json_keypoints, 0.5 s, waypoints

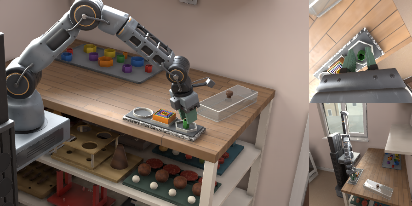R 350 -476 61, 28 -16 -95, -49 -87 1, 28. Base. Camera -1087 -1094 827, 80 42 -42, 49 -87 7
{"arm": {"points": [316.8, -456.2, 174.8, 361.8, -455.1, 61.0, 338.2, -496.9, 61.4]}, "base": [0.0, 0.0, 0.000]}

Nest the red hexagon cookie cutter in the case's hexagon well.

{"arm": {"points": [357.3, -420.2, 197.1, 404.6, -411.4, 83.7, 381.4, -462.4, 83.8]}, "base": [0.1, 0.0, 0.000]}
